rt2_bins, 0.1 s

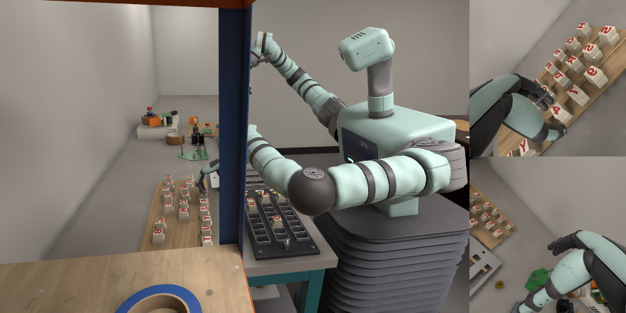R 468 -340 323, 0 0 -100, 100 0 0, 81, tips 13 -10 103, 18 89 104, 3 90 105. L 593 -34 69, -1 -4 -100, -100 8 1, 34, tips 13 -16 104, 18 -63 105, 3 -63 106. Base. Camera 637 689 470, -14 -92 -37, -99 15 2

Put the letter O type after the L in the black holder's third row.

0 128 128 128 128 128 128 0 128 128 128 128 128 128 128 128 128 147 128 125 130 129 127 149 128 128 128 128 128 128 128 128 128 128 128 128
